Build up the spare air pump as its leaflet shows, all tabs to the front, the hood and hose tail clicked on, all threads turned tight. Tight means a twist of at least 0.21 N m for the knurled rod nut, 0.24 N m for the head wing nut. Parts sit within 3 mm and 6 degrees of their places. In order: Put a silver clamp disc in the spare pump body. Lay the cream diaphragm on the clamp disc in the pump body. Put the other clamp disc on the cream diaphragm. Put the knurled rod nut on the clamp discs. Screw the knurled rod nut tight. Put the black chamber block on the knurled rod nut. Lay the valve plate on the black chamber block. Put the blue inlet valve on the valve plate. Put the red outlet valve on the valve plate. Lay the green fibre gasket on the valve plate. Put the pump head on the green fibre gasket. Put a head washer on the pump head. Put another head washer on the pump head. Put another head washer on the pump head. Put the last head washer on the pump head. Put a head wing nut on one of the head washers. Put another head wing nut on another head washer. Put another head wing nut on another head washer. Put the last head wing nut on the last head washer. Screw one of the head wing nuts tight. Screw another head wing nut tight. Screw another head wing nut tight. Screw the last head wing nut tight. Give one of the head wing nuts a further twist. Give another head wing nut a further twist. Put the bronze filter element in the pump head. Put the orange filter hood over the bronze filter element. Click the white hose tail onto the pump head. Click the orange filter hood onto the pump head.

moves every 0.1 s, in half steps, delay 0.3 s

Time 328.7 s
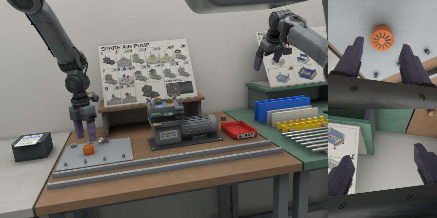C514 R611537545498579561409523466094e623530430 L422587496500600500584500446057e414461448

L500540500
L500544500
L500534500
L500520500
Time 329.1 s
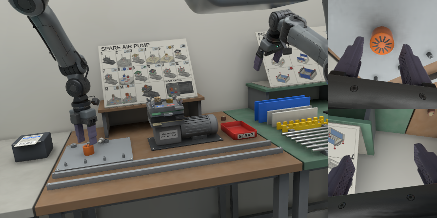C514 R611537545498579561409523466094e623530430 L422592496500600500584500446057e415463450

hold
hold
hold
L500500500500500500460
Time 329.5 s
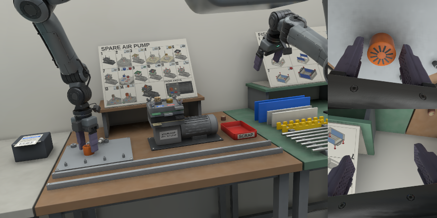C514 R611537545498579561409523466094e623530430 L422598496500600500584500446057e417467453

L500500500500500500460
L500500500500500500460
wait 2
L500500500500500500460
L500500500500500500490
L500500500500500500490
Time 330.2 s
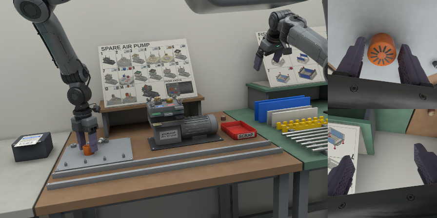C514 R611537545498579561409523466094e623530430 L422598496500600500584500446046e417467453

L500500500500500500490
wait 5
L500492500
L503482500
L507466502
L517448504
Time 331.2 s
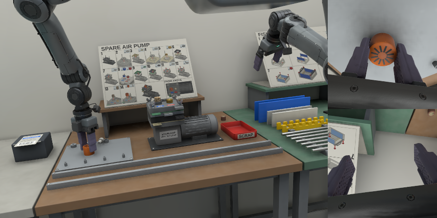C514 R611537545498579561409523466094e623530430 L422598496500600500584500446040e417467453

L531432508
L546424511
L559422513
L565422515500502500500
